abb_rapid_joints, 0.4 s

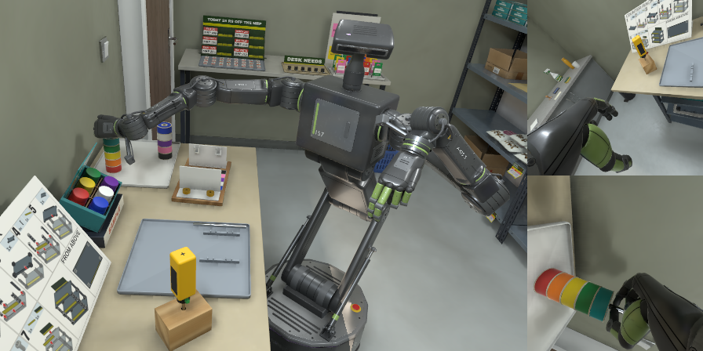R joints 91 45 -108 50 32 -92 29, 528 -633 1000, -61 -67 -42, 73 -68 1, 0, tips 18 35 106, 19 55 108, 7 45 63, -10 43 56, -21 40 53. L joints 70 64 -30 114 72 -103 36, 449 332 1123, 1 -1 -100, -100 0 -1, 74, tips 15 -2 124, 24 -91 125, 7 -91 125, -10 -40 66, -21 -39 59. Torso joints 395. Base. Camera 1289 573 1652, -71 -50 -50, -62 78 9
T_ROB_R: MoveAbsJ [91.5,45.5,-107.6,49.9,32.0,-91.5,29.3], vmax, fine, tool0;
T_ROB_R: g_MoveTo 0.0;
T_ROB_R: Set_thumb [17.8,35.2,106.1];
T_ROB_R: Set_index [18.7,54.7,107.7];
T_ROB_R: Set_middle [6.5,44.8,62.6];
T_ROB_R: Set_ring [-9.8,43.2,56.3];
T_ROB_R: Set_little [-20.8,39.6,52.6];
T_ROB_L: MoveAbsJ [70.1,64.2,-29.9,114.4,72.3,-103.1,36.0], vmax, fine, tool0;
T_ROB_L: g_MoveTo 73.5;
T_ROB_L: Set_thumb [15.1,-2.5,124.3];
T_ROB_L: Set_index [24.1,-90.6,125.4];
T_ROB_L: Set_middle [6.5,-91.3,125.4];
T_ROB_L: Set_ring [-10.0,-40.2,66.0];
T_ROB_L: Set_little [-21.1,-38.9,59.3];
Set_torso [395.5];
Set_base [0.0,0.0,0.0];

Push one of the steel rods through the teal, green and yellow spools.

T_ROB_R: MoveAbsJ [92.0,47.2,-106.9,51.7,32.3,-91.3,29.8], vmax, fine, tool0;
T_ROB_R: Set_thumb [17.8,41.5,103.8];
T_ROB_R: Set_index [19.9,49.2,104.4];
T_ROB_R: Set_middle [6.6,44.9,62.6];
T_ROB_R: Set_ring [-10.0,43.3,55.8];
T_ROB_R: Set_little [-20.2,39.6,53.1];
T_ROB_L: MoveAbsJ [70.1,64.2,-29.8,114.4,72.3,-103.1,36.1], vmax, fine, tool0;
T_ROB_L: g_MoveTo 73.7;
T_ROB_L: Set_thumb [15.3,-2.5,124.4];
T_ROB_L: Set_index [24.1,-90.8,125.4];
T_ROB_L: Set_middle [6.5,-92.1,125.3];
T_ROB_L: Set_ring [-10.4,-40.3,65.7];
T_ROB_L: Set_little [-21.5,-39.0,59.9];
Set_base [0.0,0.1,0.0];
